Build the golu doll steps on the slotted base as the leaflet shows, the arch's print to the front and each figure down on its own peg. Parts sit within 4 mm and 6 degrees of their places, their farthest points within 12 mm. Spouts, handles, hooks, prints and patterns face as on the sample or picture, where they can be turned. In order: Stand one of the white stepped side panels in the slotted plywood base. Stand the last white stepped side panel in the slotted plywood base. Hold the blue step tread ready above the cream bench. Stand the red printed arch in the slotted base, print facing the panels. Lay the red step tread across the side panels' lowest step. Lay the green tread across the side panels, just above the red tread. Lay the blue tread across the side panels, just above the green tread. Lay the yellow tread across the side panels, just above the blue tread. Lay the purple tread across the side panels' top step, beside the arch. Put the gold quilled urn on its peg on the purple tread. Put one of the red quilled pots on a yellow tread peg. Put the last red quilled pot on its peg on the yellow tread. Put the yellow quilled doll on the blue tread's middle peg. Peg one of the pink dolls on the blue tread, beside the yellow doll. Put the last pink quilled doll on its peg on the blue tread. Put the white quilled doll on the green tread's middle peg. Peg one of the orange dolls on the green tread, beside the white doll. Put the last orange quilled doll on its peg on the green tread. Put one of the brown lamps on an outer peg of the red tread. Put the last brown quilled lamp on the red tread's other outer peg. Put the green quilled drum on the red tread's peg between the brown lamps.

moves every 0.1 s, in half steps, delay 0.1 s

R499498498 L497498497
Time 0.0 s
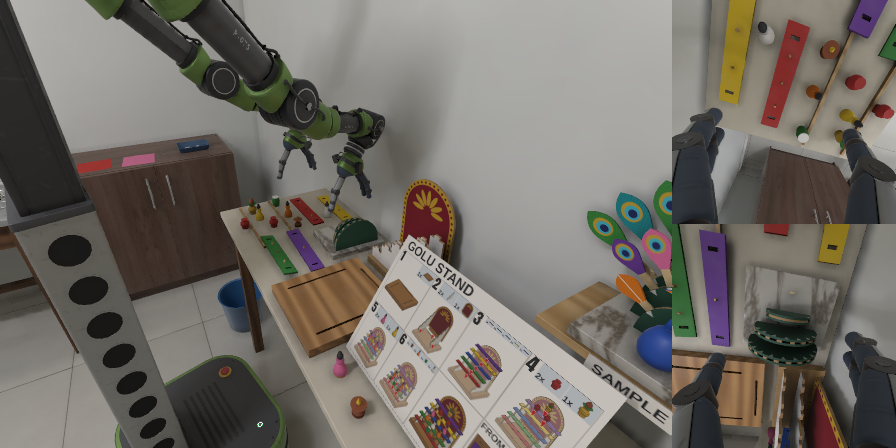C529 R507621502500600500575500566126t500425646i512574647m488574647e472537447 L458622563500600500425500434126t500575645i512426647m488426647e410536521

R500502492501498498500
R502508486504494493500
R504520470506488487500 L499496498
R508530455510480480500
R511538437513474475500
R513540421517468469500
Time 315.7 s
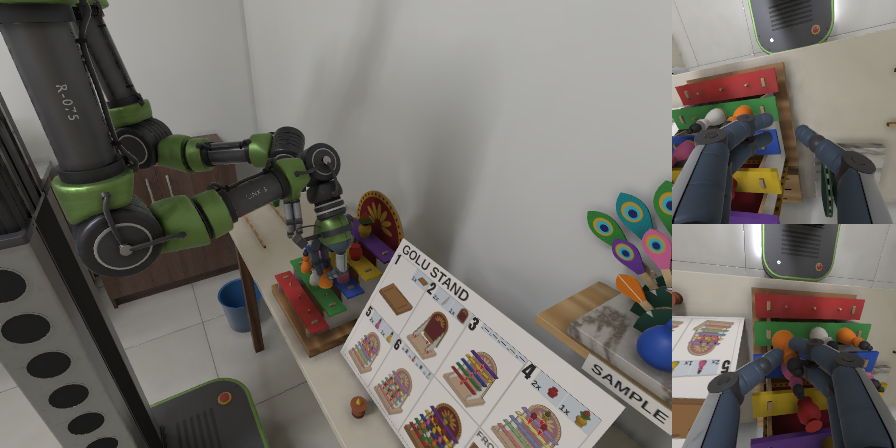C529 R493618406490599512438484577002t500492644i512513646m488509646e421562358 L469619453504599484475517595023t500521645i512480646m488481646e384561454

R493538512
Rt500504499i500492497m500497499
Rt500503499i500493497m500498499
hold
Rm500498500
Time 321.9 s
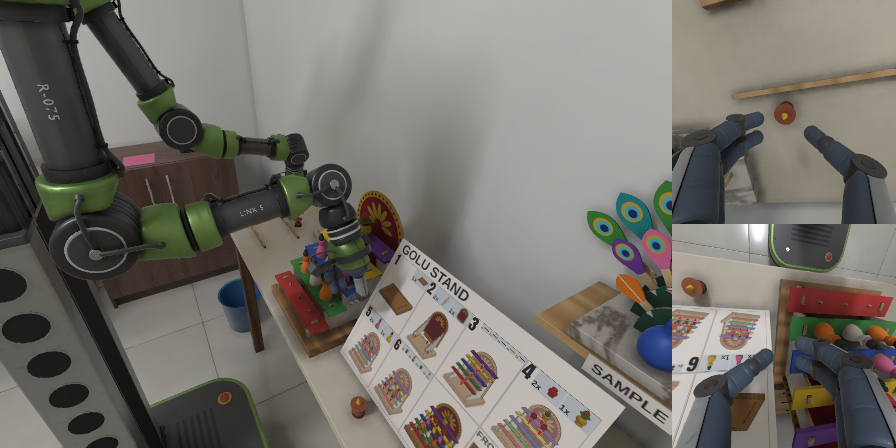C529 R503619392495598519436482575022t500480645i512520646m488519647e416562356 L461645532502600491475509596043t500531645i512470646m488470647e397556474

hold
hold
hold
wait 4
L499508496
L497518495
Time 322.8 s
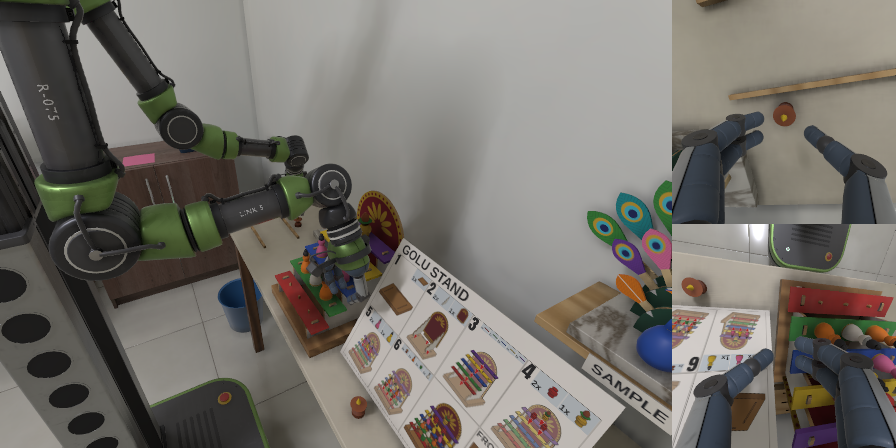C529 R503619392495598519436482575022t500480645i512520646m488519647e416562356 L461645531502600492475508596043t500531645i512470646m488470647e397556474

L497532495
L497540497
L499544498
L499544498
L497536497
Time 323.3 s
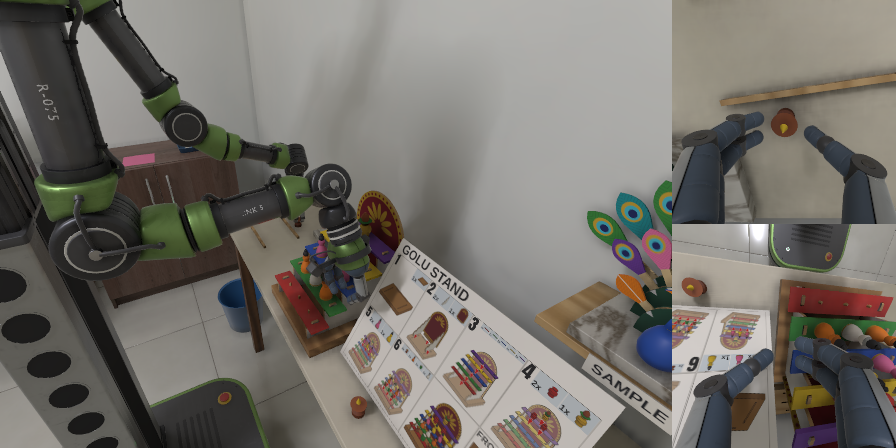C529 R503619392495598519436482575022t500480645i512520646m488519647e416562356 L461653531502600492475508596043t500531645i512470646m488470647e400555476

L498526499
hold
L498506499
hold
hold
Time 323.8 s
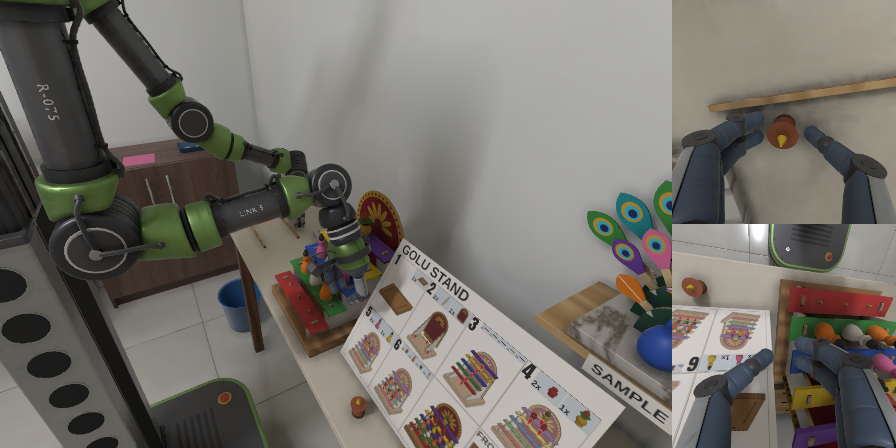C529 R503619392495598519436482575022t500480645i512520646m488519647e416562356 L461657531502600492475508596043t500531645i512470646m488470647e403553478

hold
Lt500497500i500503500m500504500
Lt500496500i500504500m500505500
Lm500505500
Lt500496500i500504500m500505500
Lt500496501i500504501m500505500
Lt500496501i500504501m500505500
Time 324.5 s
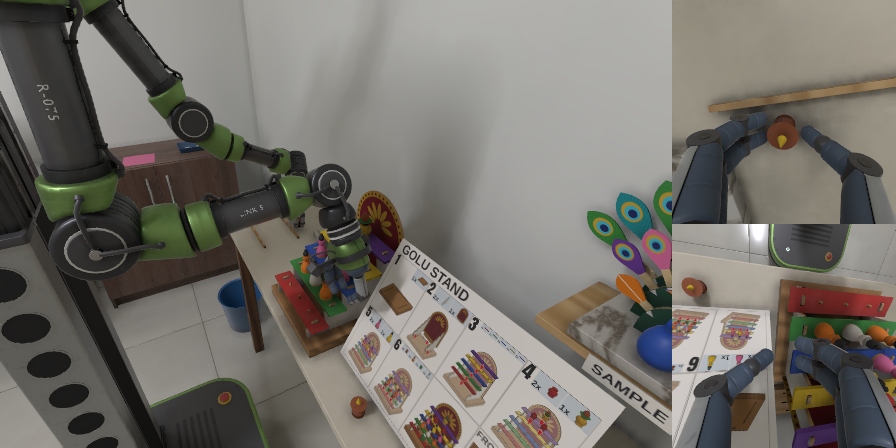C529 R503619392495598519436482575022t500480645i512520646m488519647e416562356 L461657531502600492475508596034t500527645i512474646m488476647e403553478

Lt500496500i500504500m500505500
Lt500495500i500506500m500505500
Lt500495500i500506500m500505500
Lt500495500i500505500m500505500
Lt500495500i500506500m500505500
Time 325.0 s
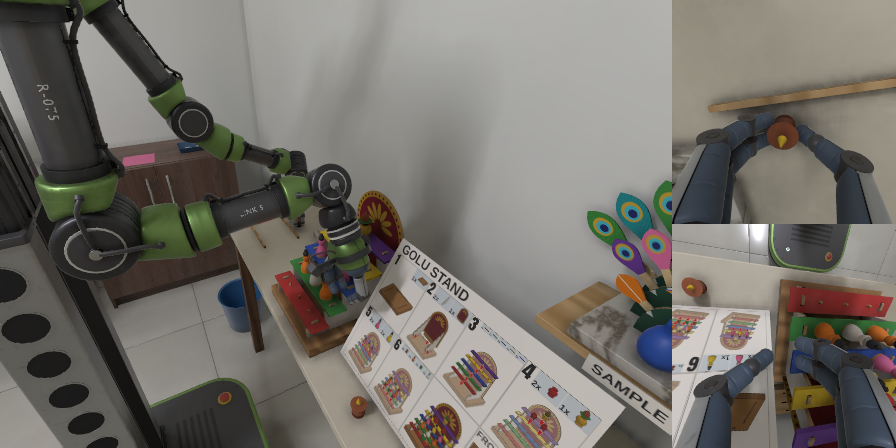C529 R503619392495598519436482575022t500480645i512520646m488519647e416562356 L461657531502600492475508596020t500520646i512481647m488483647e403553478

Lt500495500i500505500m500505500
Lt500497500i500505500m500505500
Lt500500499i500506500m500501500
Li500506499
Lt500496499i500503499m500503499
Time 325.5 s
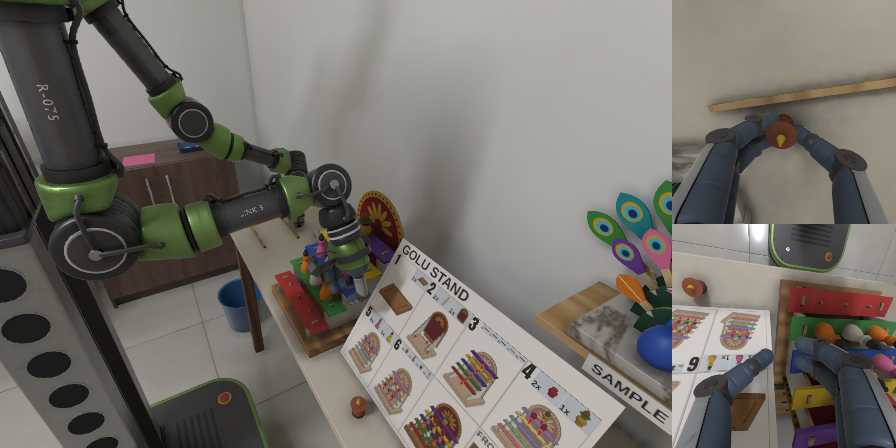C529 R503619392495598519436482575022t500480645i512520646m488519647e416562356 L461657531502600492475508597011t500516646i512487647m488487647e403553478

Lt500492498i500503498m500505498
Lt500490497i500505497m500507497
L498496499i500506497
L499486498i500507497
L499472498
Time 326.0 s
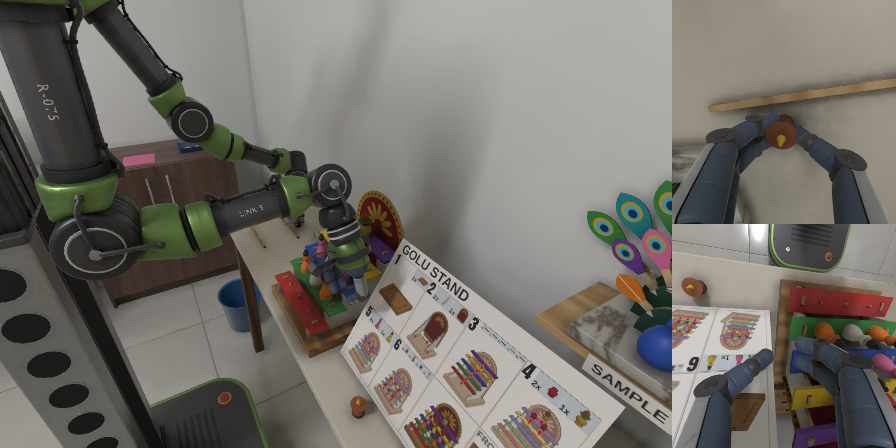C529 R503619392495598519436482575022t500480645i512520646m488519647e416562356 L461657531502600492475508596009t500514645i512487647m488488647e403553478

L499450496i500508497
L499430489
L500412469
L501404442
L502408414t500492497m500508497
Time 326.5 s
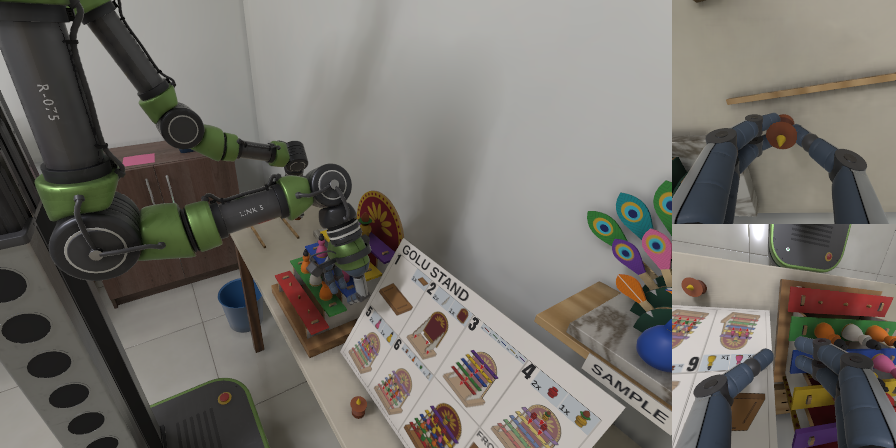C529 R503619392495598519436482575022t500480645i512520646m488519647e416562356 L461647529502600492475508596009t500514645i512487647m488488647e397556473

L504418391
L506432377
L506442369i500509496
L505452365498500499500
L505458365
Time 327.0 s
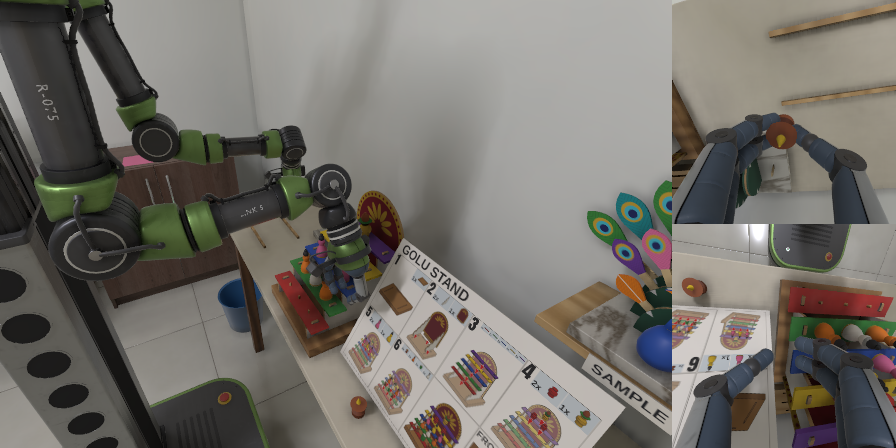C529 R503619391495598519436482575022t500480645i512520646m488519647e416562356 L462631509502600493475508597008t500514645i512487647m488488647e386560463

L508464363
L508468361
L509472359
L507476357
L509482358
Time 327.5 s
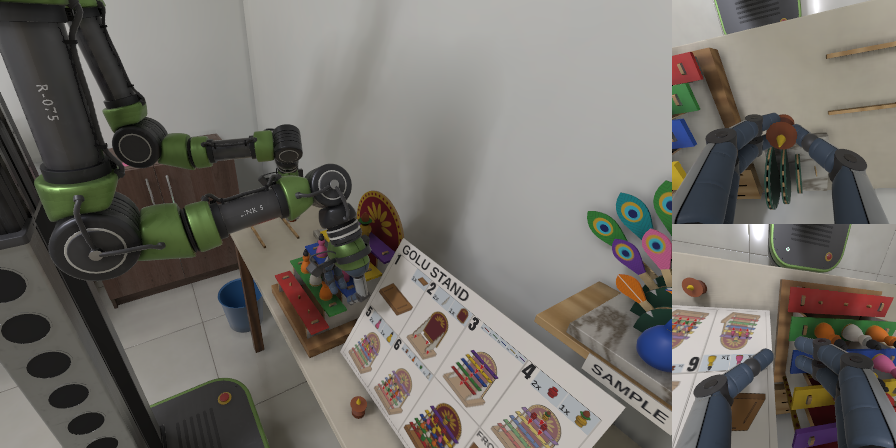C529 R503619392495598519436482575022t500480645i512520646m488519647e416562356 L463624481503600492475508597008t500514645i512487647m488488647e381561457

L509488358
L511496358
L511504358
L513516360
L513530365
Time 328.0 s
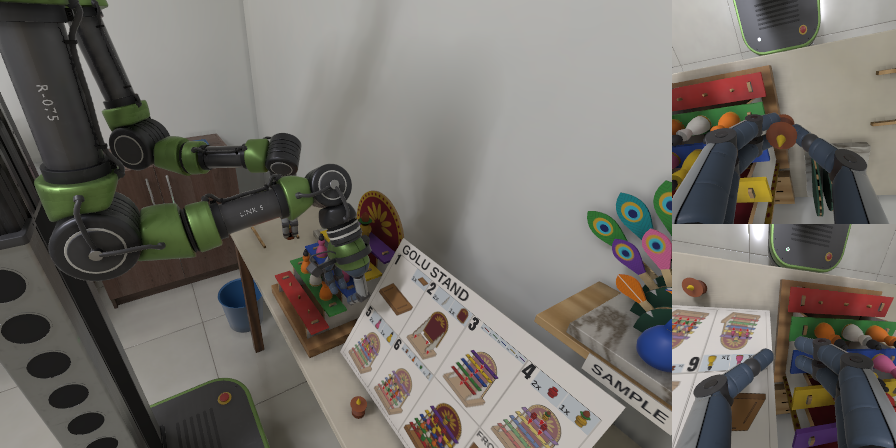C529 R503619391495598519436482575022t500480645i512520646m488519647e416562356 L466621453503600493475508597008t500514645i512487647m488488647e383561453

L512550385
L510564409
L505566443
L502558469498500501500
L499536489
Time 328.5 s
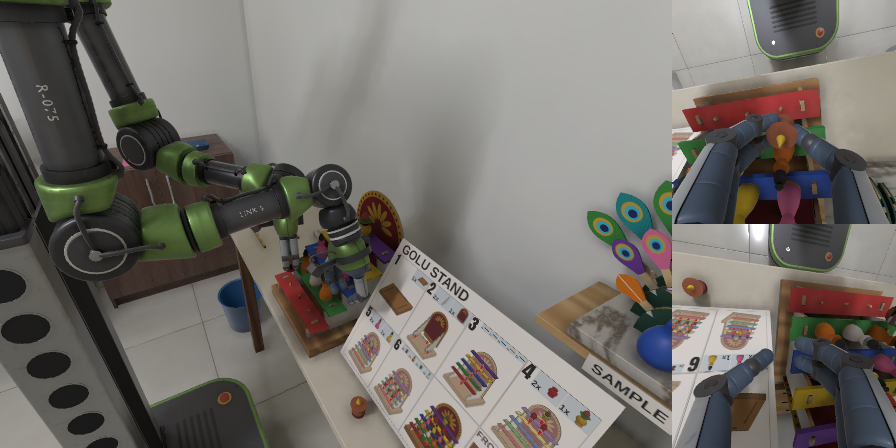C529 R503619391495598519436482575022t500480645i512520646m488519647e416562356 L468631431502600493475508597008t500514645i512487647m488488647e391559447

L497518497
Lt500493498
hold
hold
L498508501
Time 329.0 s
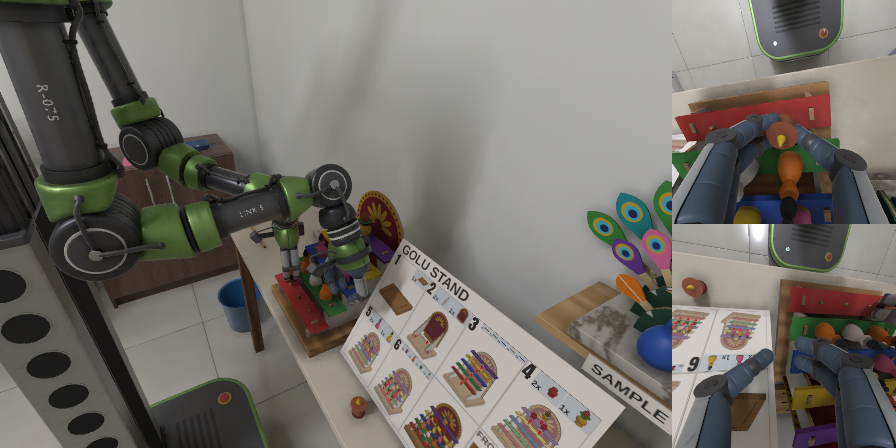C529 R503619391495598519436482575022t500480645i512520646m488519647e416562356 L468636429502600492475509596009t500514645i512487647m488488647e393559447

L497518503
L497524503
L498524501
L496522501
L496518501
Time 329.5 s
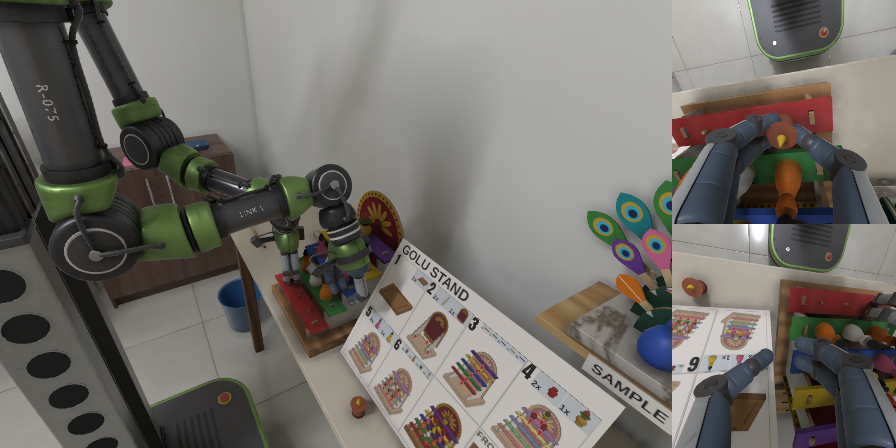C529 R503619391495598519436482575022t500480645i512520646m488519647e416562356 L468640429502600492475509596009t500514645i512487647m488489647e394558446

L498514499
hold
hold
hold
Lt500495498i500507497m500505498
Lt500498499i500502499m500502499
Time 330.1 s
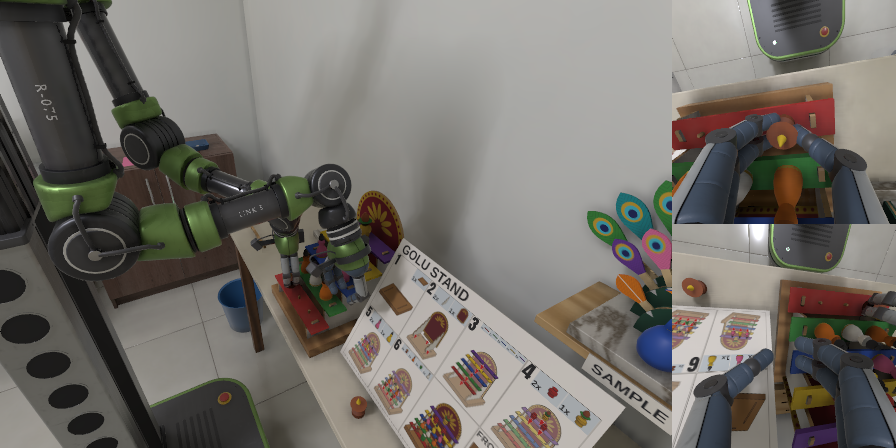C529 R503619391495598519436482575022t500480645i512520646m488519647e416562356 L468641429502600491475509596008t500514645i512488647m488489646e395558446

Lt500501500i500499500m500499500
Lt500502500i500498500m500498500
Lt500504500i500496500m500496500
Lt500505500i500495500m500495500
Lt500514501i500485500m500485500
Lt500516501i500483500
Lt500510500i500489500
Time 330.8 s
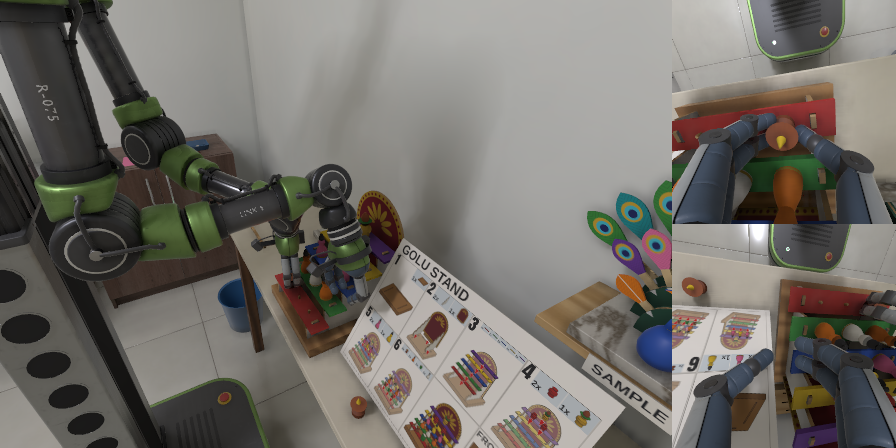C529 R503619391495598519436482575022t500480645i512520646m488519647e416562356 L468642429502600492475509596023t500521645i512481646m488482646e395558446

L496498501t500503500i500497500
R499498498t500495501i500504501m500505500 L495496503i500502500
R500500485498502499500t500489501i500510501m500511500 L495482503t500501501
R503504466496504499500t500490500i500509500 L497464503
R509510436494510500500 L498442501
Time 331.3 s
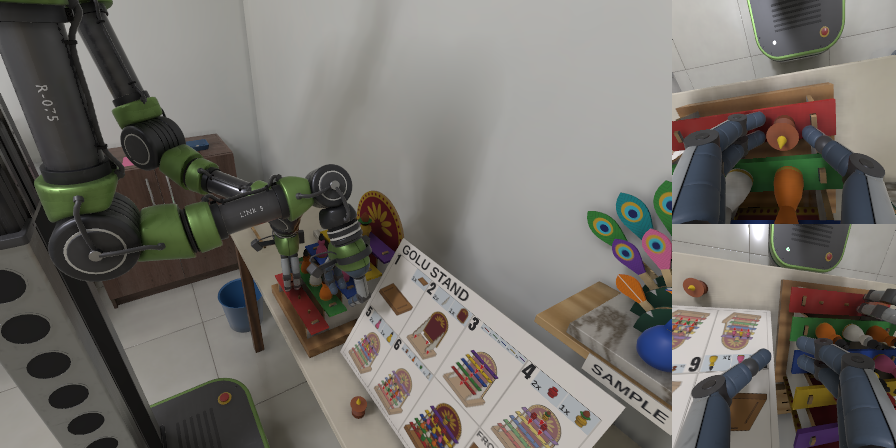C529 R503619391495598519436482575031t500475646i512524647m488524647e416562356 L468641429502600492475509596039t500529645i512472646m488472646e394558446

R513514406490514499500 L499424502t500499500
R517524384487516501500 L503406511499502496500
R520534373485518500500i500501500 L507396529498504493500
R519552375487518503500 L515402560496506493500
R518568385487516501500 L524418589496506493500
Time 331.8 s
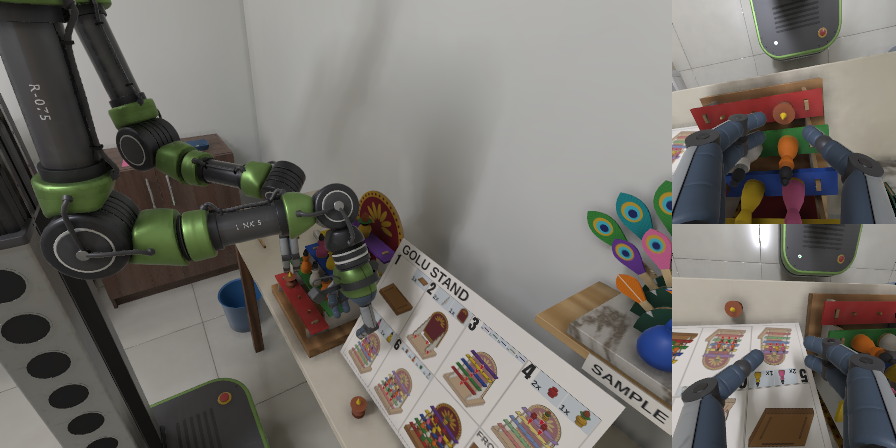C529 R506623373496599514443486581044t500469645i512529646m488530647e414562357 L469626431503600491476510597039t500529646i512473646m488472646e390560448

R514588409489514501500 L528442611499502498500
R509600434 L529460617503498503500
R506592462494506500500 L523476601504494507500
R501572482 L517484577506494508500
R498542493 L508492546
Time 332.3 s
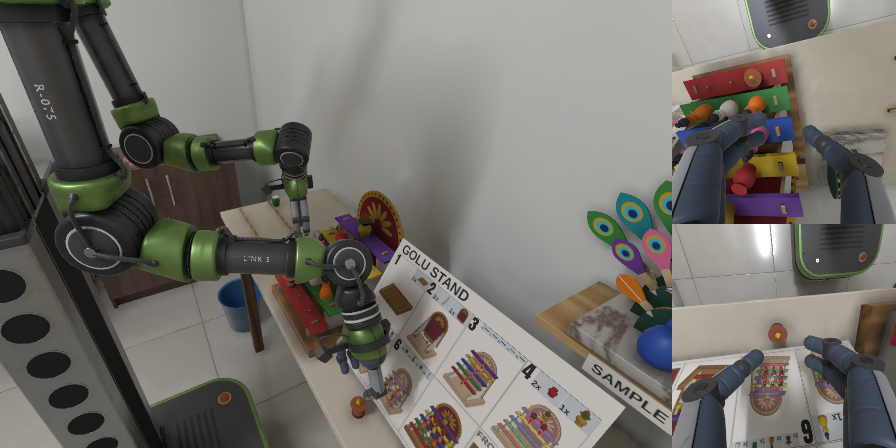C529 R509640355495600508451491587044t500469645i512530646m488530647e419562359 L474614451504599490477511597039t500529646i512473646m488472646e391560452

hold
hold
R498500501
hold
hold
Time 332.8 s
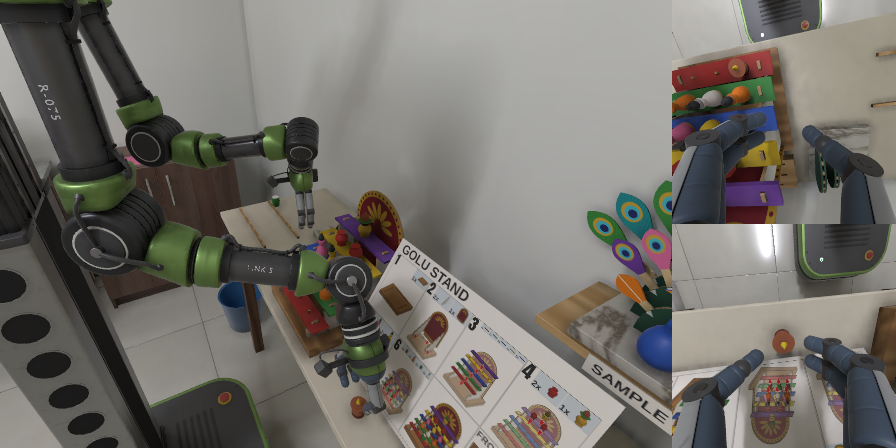C529 R509645354496600507451492587044t500469645i512530646m488530647e421562359 L476613457502600492475508597039t500529646i512473646m488472646e393559453

R499510502
R499524504501500498500
R499544504
R499556504
R499554502
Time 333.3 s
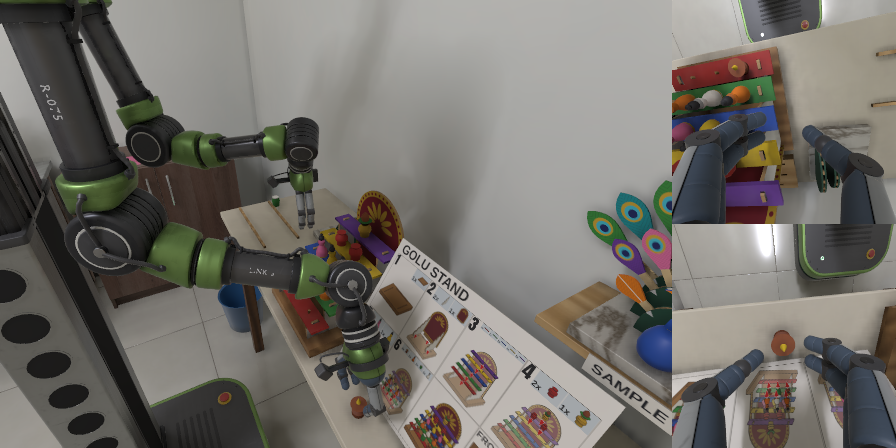C529 R509649354496600507451492587044t500469645i512530646m488530647e422562359 L476613456502600492475508597039t500529646i512473646m488472646e393559453

R499544502
R498526499
hold
R498502499
hold
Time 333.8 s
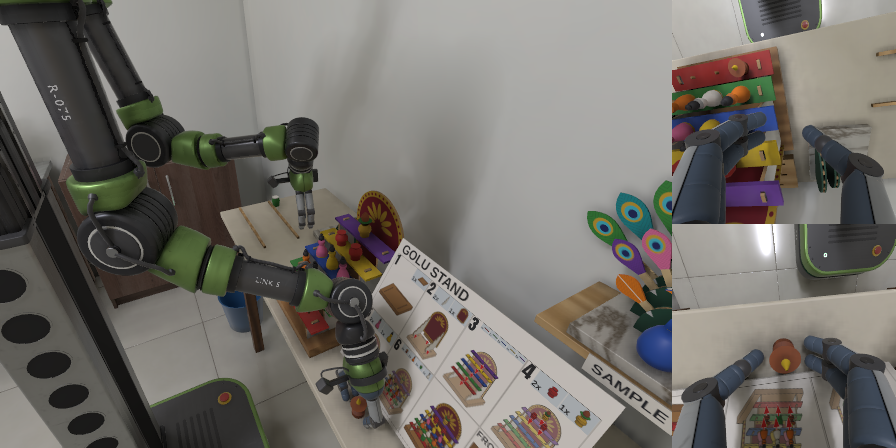C529 R510657354496600507451492587044t500469645i512530646m488530647e425562360 L476613456502600492475508597039t500529646i512473646m488472646e393559453

Rt500504500i500496500m500495500
Rt500505500i500495500
Rt500505500i500495500m500495500
Rt500505500i500495500m500495500
Rt500505500i500495500m500495500
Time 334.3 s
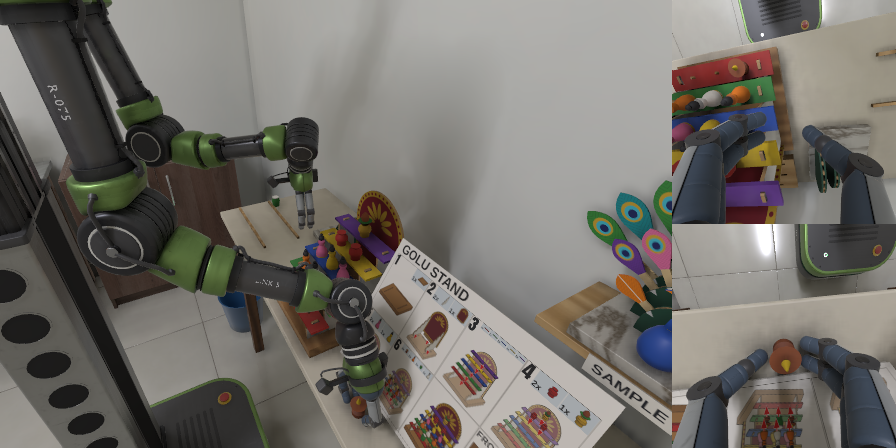C529 R510657354496600507451492587034t500474645i512525646m488525647e425562360 L476613456502600492475508597039t500529646i512473646m488472646e393559453

Rt500505500i500495500m500495500
Rt500505500i500495500m500495500
Rt500505500i500495500m500495500
Rt500505500i500495500m500495500
Rt500505500i500495500m500495500
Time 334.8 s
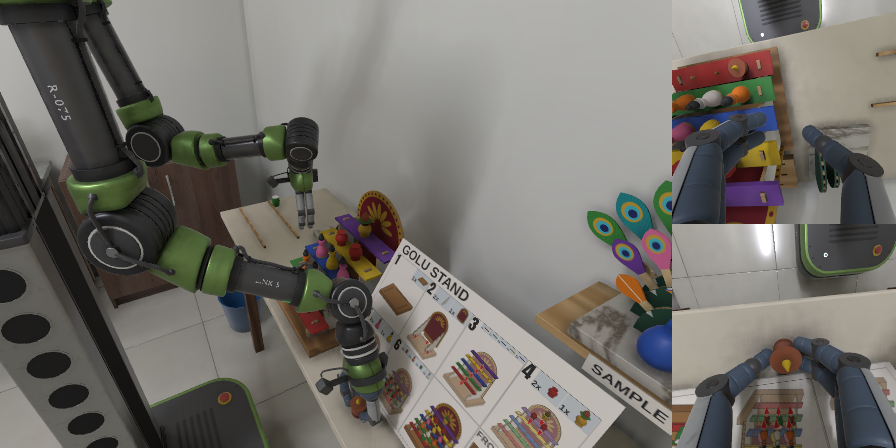C529 R510657354496600507451492587019t500482645i512518646m488518647e425562360 L476613456502600492475508597039t500529646i512473646m488472646e393559453

Rt500505500i500495500m500495500
Rt500500501i500498500m500494500
Rt500499500i500501500m500494500
Rt500502499i500498499m500498499
Rt500507497i500496498m500497498
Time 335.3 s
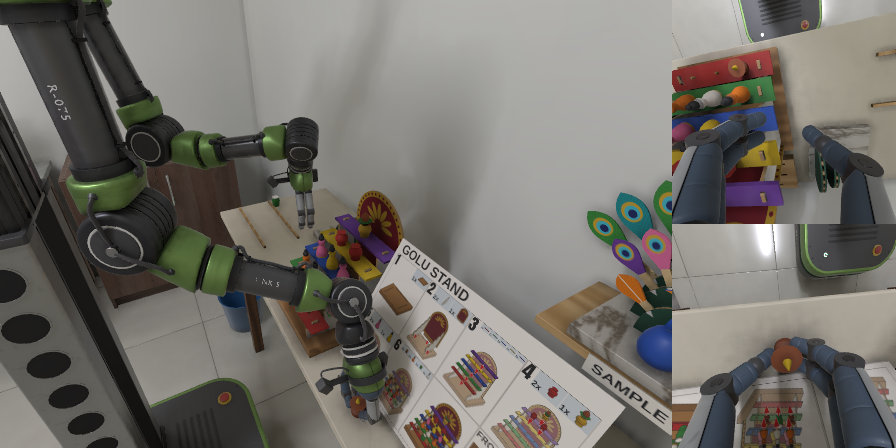C529 R510657354497600507451492587013t500483646i512515647m488512648e425562360 L476613457502600492475508597039t500529646i512473646m488472646e393559453

Rt500510496i500493498m500495497
R498498501t500510497i500493498m500494498
R498484501t500506498m500495498
R498464501t500504499i500494498m500496498
R497436503500498500500i500493498
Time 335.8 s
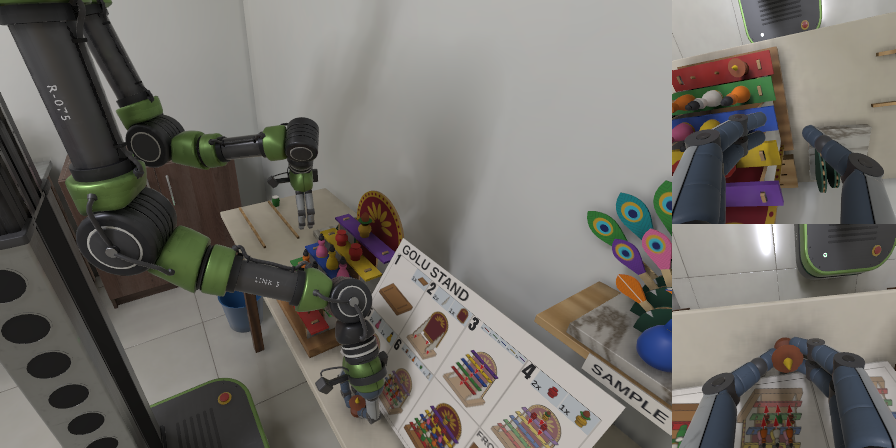C529 R509656354496600507451492587008t500488644i512514647m488512647e425562360 L476613456502600492475508597039t500529646i512473646m488472646e393559453

R491412510
R480394530500494500500
R468386551500492500500
R455392577500488500500t500505498i500492497m500495498
R446404595500486500500t500506498m500494498
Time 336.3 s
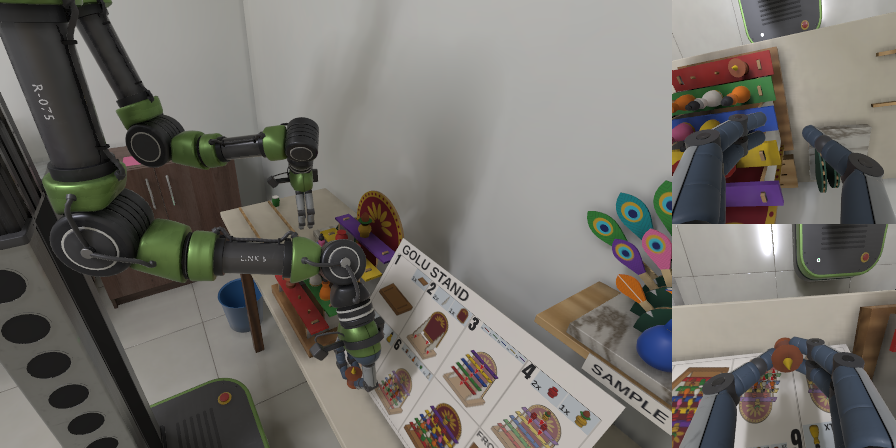C529 R507638359496600507448492585008t500487645i512514647m488512646e417562359 L476613456502600492475508597039t500529646i512473646m488472646e393559453

R438420608500484500500i500491497
R433434617502482501500
R430450622501482502500
R427466625501482502500i500491496
R429488626501482502500
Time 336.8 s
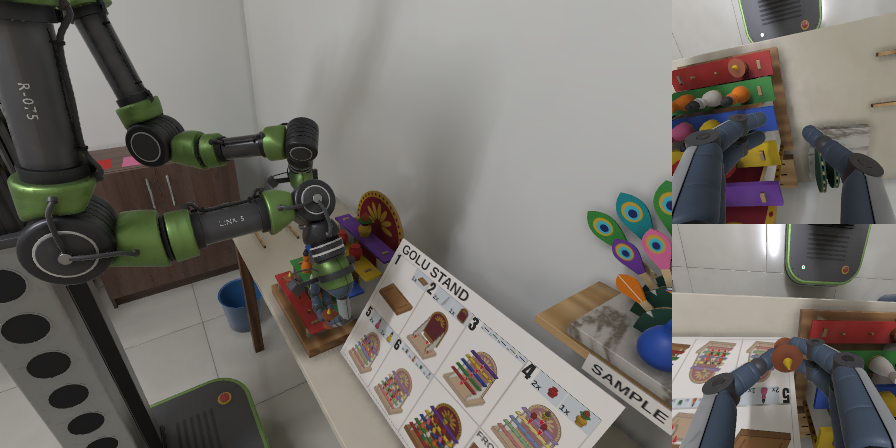C529 R494623382496600506439493579008t500487645i512514647m488512646e409561353 L476613457502600492475508597039t500529646i512473646m488472646e393559453

R431514620502482501500
R442546600502484501500
R455570575502488501500
R473576547
R486566523
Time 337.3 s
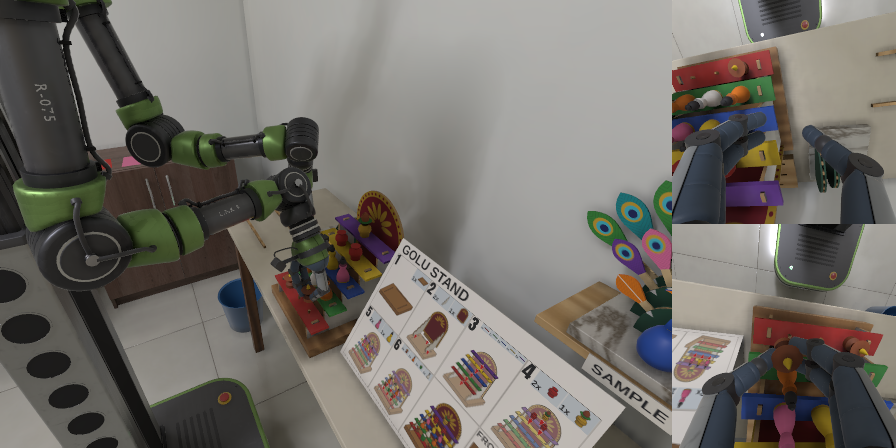C529 R483629402495600506431493572008t500487645i512514647m488512646e414561349 L476613457502600492475508597039t500529646i512473646m488472646e393559453

R494542509
Rt500504499i500492497m500495499
R498508501500500500500t500503499m500496499
hold
Ri500493497
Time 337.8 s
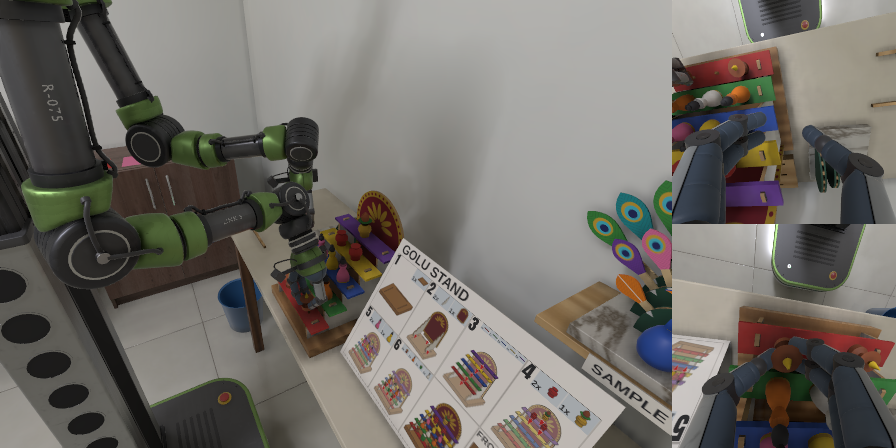C529 R482637404495600506430492571009t500487645i512514647m488512647e416561351 L476613457502600492475508597039t500529646i512473646m488472646e393559453

R498498499
R498502499
R502510499
R502516499
R502520501
R500520500
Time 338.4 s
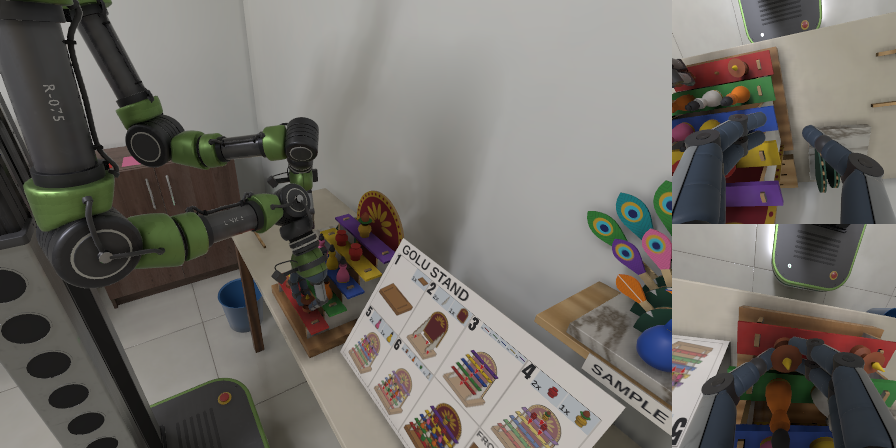C529 R482638404495600506430492571009t500487645i512514646m488512647e416561351 L476613457502600492475508597039t500529646i512473646m488472646e393559453

R500518500
R498514499
hold
R498504501
Rt500504499i500492497
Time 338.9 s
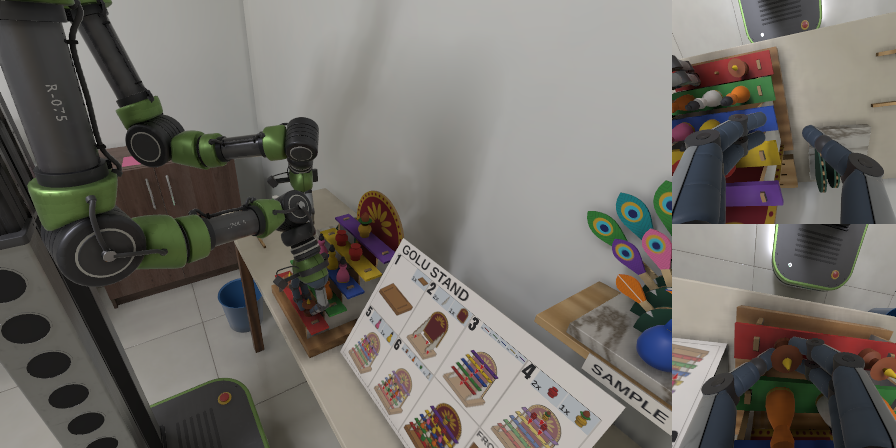C529 R483641404495600506430492571009t500487645i512514646m488512647e417562352 L476613457502600492475508597039t500529646i512473646m488472646e393559453

Rt500505498m500496498
Rt500506498i500491496m500495498
Rt500505499i500493497m500496498
Rt500501500i500498499m500499500
Rt500499500i500501500m500501500
Rt500497500i500502500m500502500
Rt500496500i500503500m500503500
Rt500495500i500504500m500504500
Rt500486500i500513500m500516500
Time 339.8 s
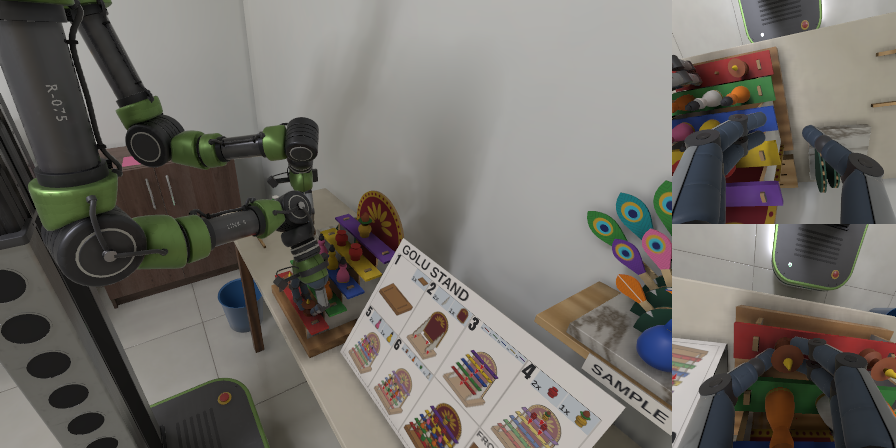C529 R483641404495600506430492571013t500484645i512516646m488513646e417562352 L476613457502600492475508597039t500529646i512473646m488472646e393559453

Rt500487501i500515500m500518500
Rt500492501i500508500m500511500
Ri500502500m500503500
R498496499m500499500 L497498503t500501500i500498500m500499500
R499486498m500498500 L492500514500498500500
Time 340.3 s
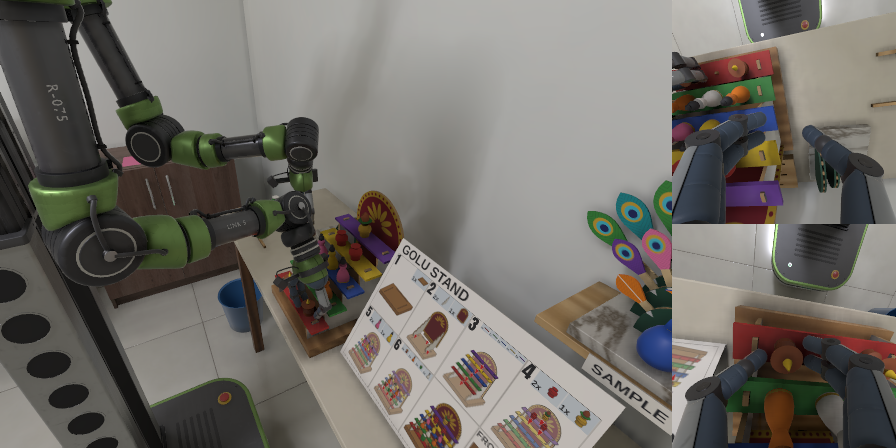C529 R482642404495600506430492571039t500472645i512529646m488529647e417562352 L476613457502600492475508597039t500529646i512473646m488472646e393559453

R499470498 L485502531501496498500
R498450499 L473506561503494497500
R498432499 L464508588503494495500
R502412499 L453510612506492493500
R510398492502500501500 L450512623506492491500
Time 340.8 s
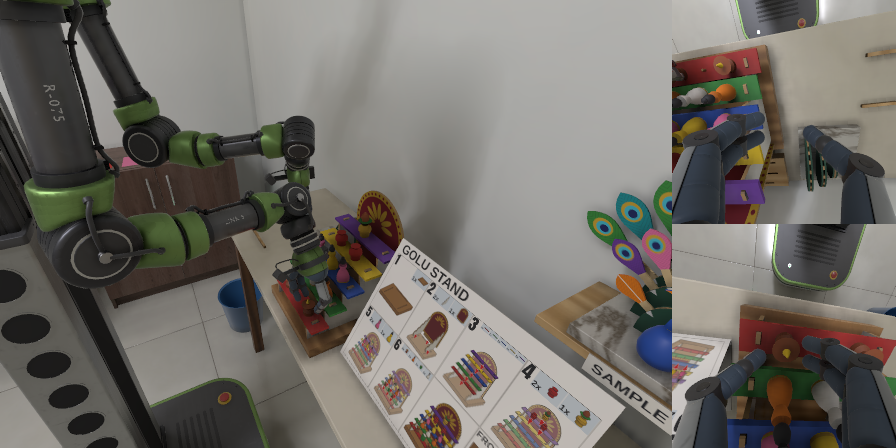C529 R483635404495600506430492571039t500471646i512528646m488527647e416561351 L473614465503600493473508596041t500530646i512471646m488471646e389560455

R526390486 L447514629506490491500
R545390479504498499500 L448514631506490491500
R571400474 L448514631506490493500
R590414472 L448514631506492493500
R600432475498500499500 L448516631508492494500
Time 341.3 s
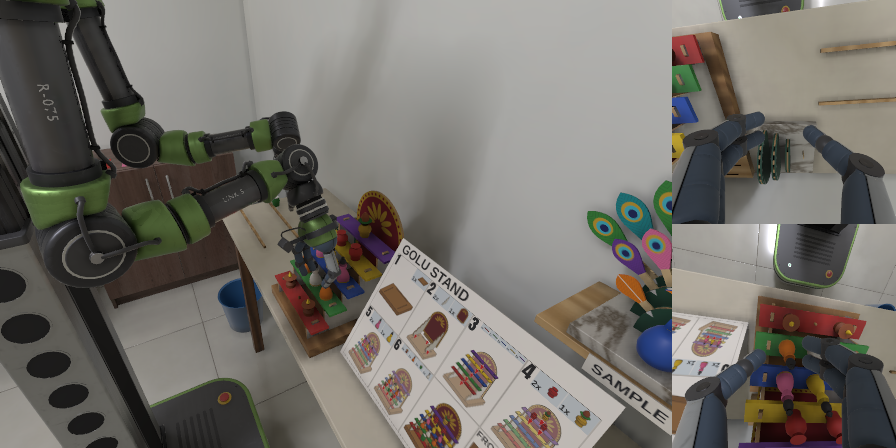C529 R489614402495600508430491571039t500471646i512528646m488527647e415561352 L463617491509599496467507594041t500530646i512471646m488471646e379562458

R599448479496500501500 L448516631508490492500
R583462483 L448518631508490492500
R561474487496502501500 L446520631508490492500
R536486491496502499500 L447522629508492494500
L447522629508492494500
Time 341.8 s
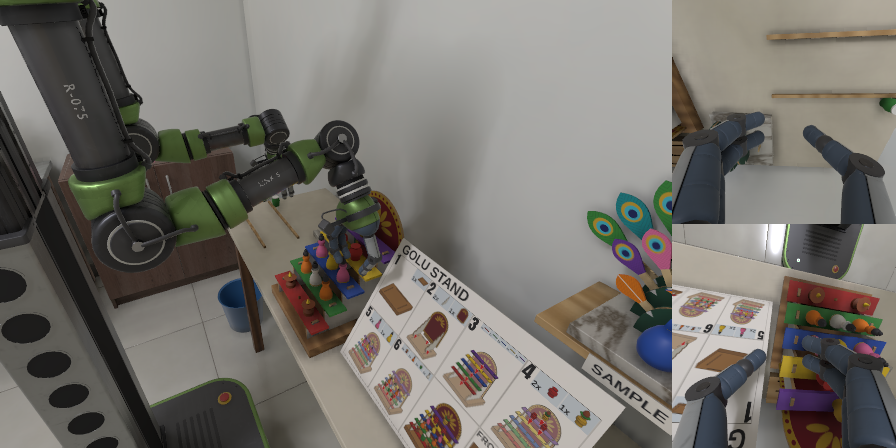C529 R508604397494600507430491571039t500471646i512528646m488527647e426562361 L453620518515599501461505592041t500530646i512471646m488471646e376562459

L449524629508492494500
L449528629508490492500
L451534628508490494500
L452540626508490494500
R498498499 L452548624508492494500
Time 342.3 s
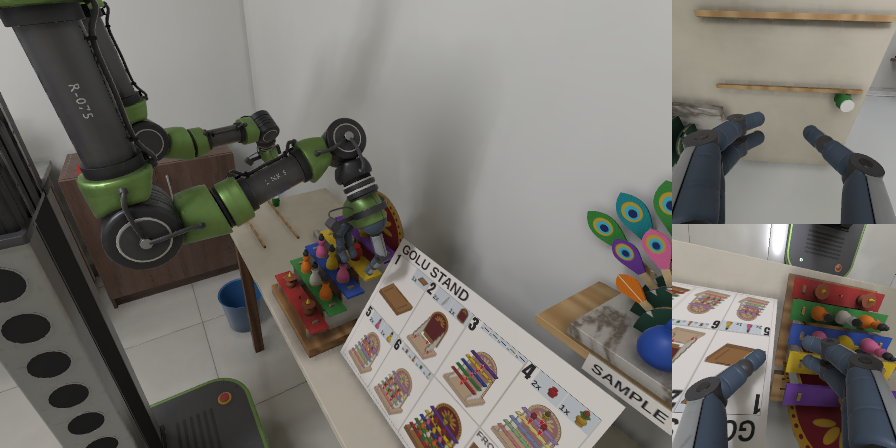C529 R510603397494600506430492571039t500471646i512528646m488527647e428562362 L443626544519598506456503590041t500530646i512471646m488471646e378561465

L454556618508492494500
L460570601507492496500
L468578580507494496500
L480572553
L488558528
